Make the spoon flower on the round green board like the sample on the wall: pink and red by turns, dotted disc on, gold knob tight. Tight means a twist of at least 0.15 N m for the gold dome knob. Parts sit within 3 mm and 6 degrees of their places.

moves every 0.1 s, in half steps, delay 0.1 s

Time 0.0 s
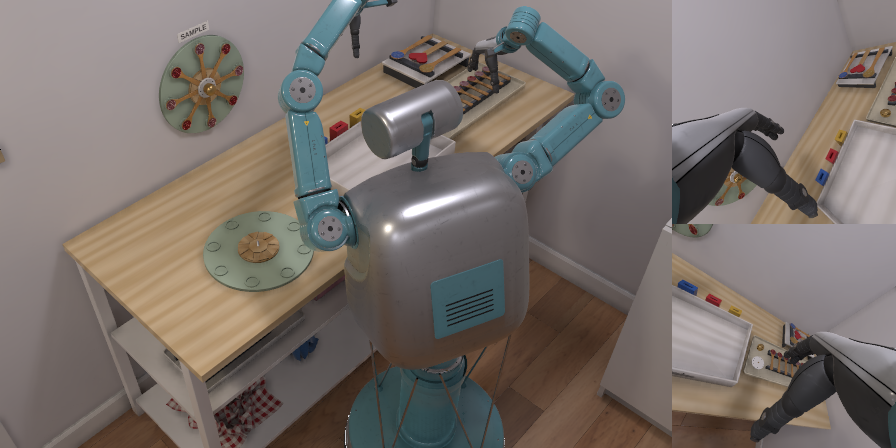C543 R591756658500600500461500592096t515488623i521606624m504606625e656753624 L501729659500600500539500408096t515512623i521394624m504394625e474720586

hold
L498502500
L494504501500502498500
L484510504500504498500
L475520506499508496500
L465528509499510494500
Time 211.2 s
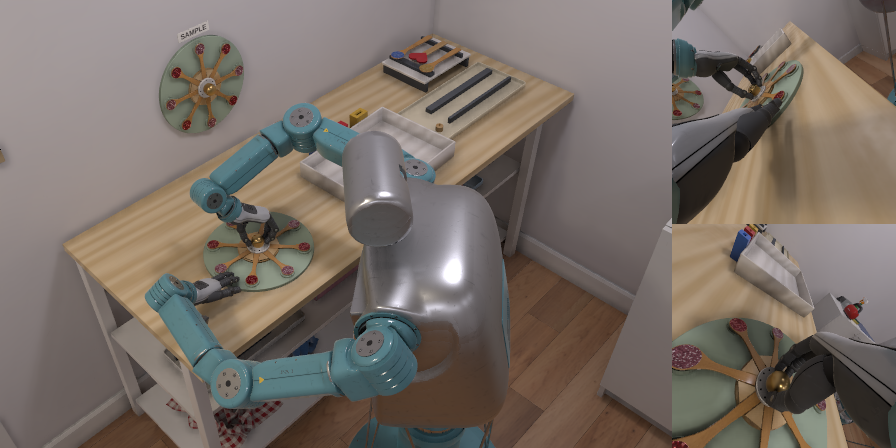C543 R442821576500600500597500525029t514524625i524568626m506568626e475753601 L418835527502600508457508410029t556396574i527357596m504347602e447794449

R500502500500602500500t501504499i499499500m500498499
R498502500500610500500t501507498i499498499m500497498e533512539
R498502500500612500500i499499499
R498502500500612500500e559500555
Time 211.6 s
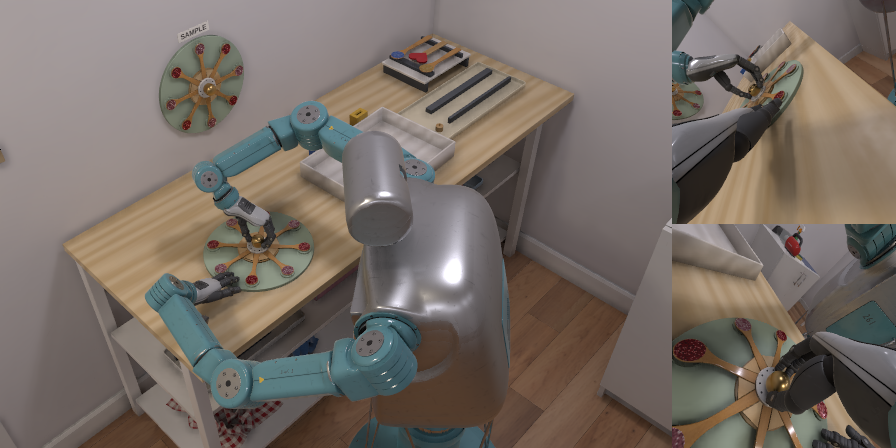C543 R442821576500600501586500449028t515525624i524568625m506568625e481756609 L418835527502600508457508410029t556396574i527357596m504347602e447794449

R500502502500612500500i500497499 Lm501513513
R500500502500612502500
R500502500500612502500e586494557
R499502502498612500500
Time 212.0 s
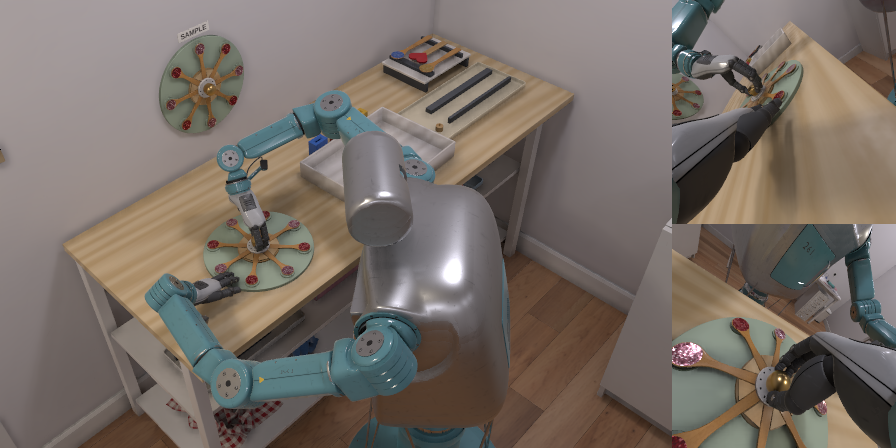C543 R442821576500600501520501402028t514525624i524568625m506568625e497755621 L418835527502600508457508410030t556396574i527357596m505346602e447794449

R499500502498610500500
R500502502500600502500e578486530
R500502500500590502500
R500502500500582502500
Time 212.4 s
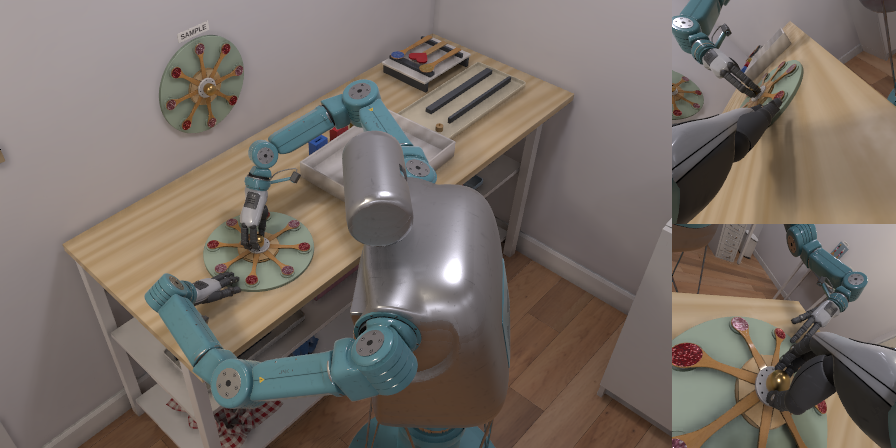C543 R442821576500600501448501414028t515525624i524568625m506568625e513753627 L418835527502600508457508410029t556396574i527357596m504347602e447793449

R500502500500574500500
R500502500500570500500e524512506
R500502500500572500500e518528506
R498502500500578500500e507530504
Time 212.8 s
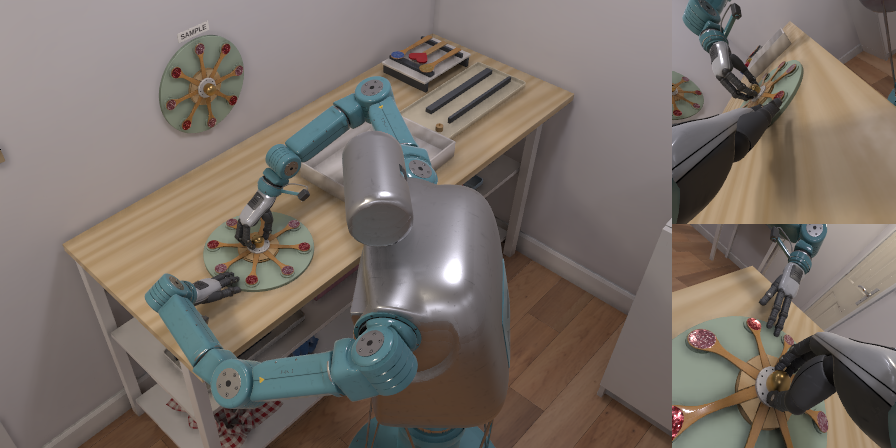C543 R442821576500600501412501453028t514525624i524568625m506568625e519755629 L418835527503600508457508410030t556396574i527357596m505346602e447794448

R498500500500582500500
R498500500500588502500
R498502500500598502500 Lm500513512
R498500500500608502500
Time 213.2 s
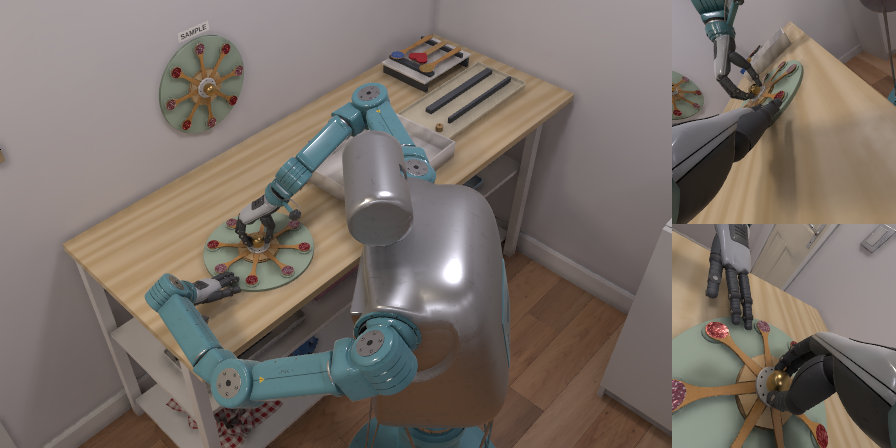C543 R442821576500600500401500515028t514525624i524568625m506568625e513757628 L418835527502600508457508410029t556396574i527357596m505347602e447794449

R496500501500612500500e394498454
R496500501500614500500
R498500500502614500500e398504439
R500500500502614500500e410492436
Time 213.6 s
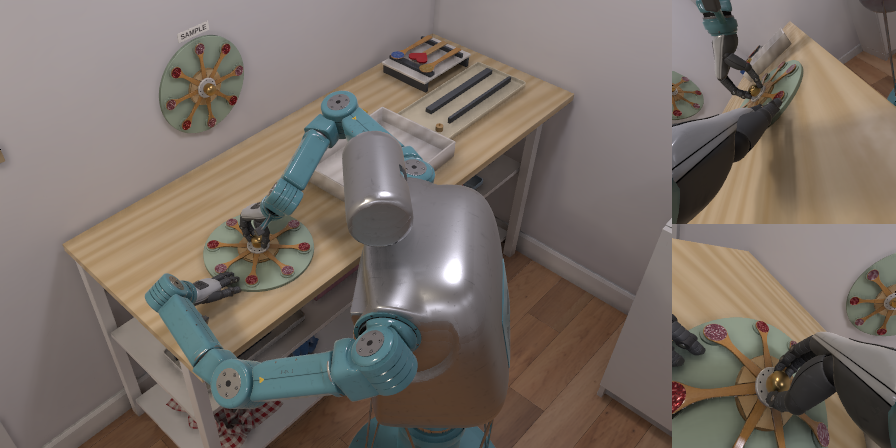C543 R442822576500600499444501583028t514525624i524568625m506567625e492758618 L418835527502600508457508410029t556396574i527357596m504347602e447794449

R498500500502614500500e418466428
R498500500501602498500e436450434
R498498500501584498500e456454447
R498498500502556500500
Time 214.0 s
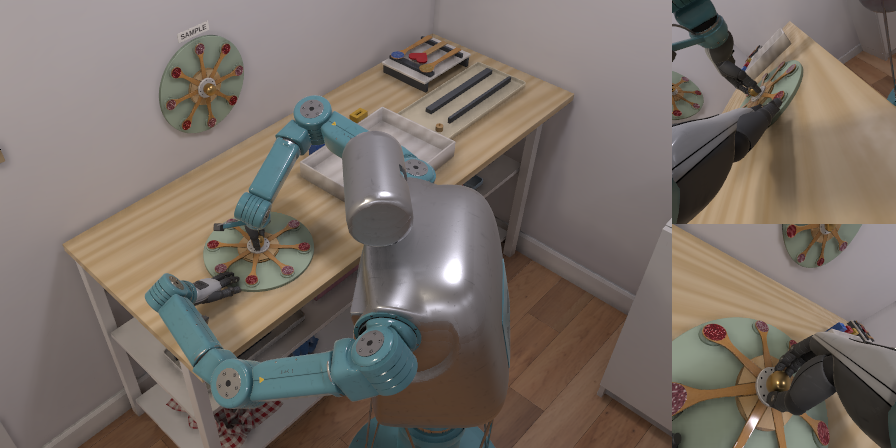C543 R442822576499600500514500599028t514525624i524568625m506568625e479750605 L418835527502600508457508410029t556396574i527357596m504347602e447794449

R498500500502526500500
hold
hold
R498500500500496498500t502505499i499499500m500498499
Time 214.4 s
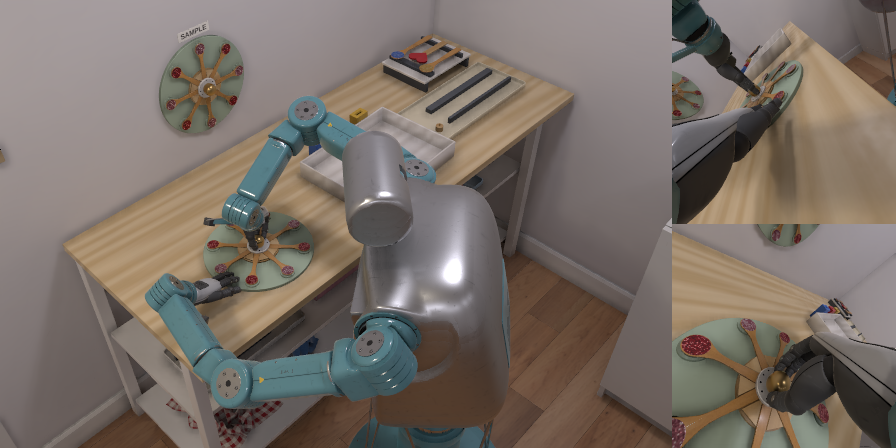C543 R442822576499600501525500597028t514525624i524568625m506568625e477750604 L418835527502600508457508410029t556396574i527357596m504347602e447794449

R498500500500492498500t501502500i500499500m500499500
R498500500500478500500t500499500i500501500m500501500e505488503
R498500500500460500500t500498500m500501500 Lm501513513
R500500502500432500500t500498500i500502500m500502500
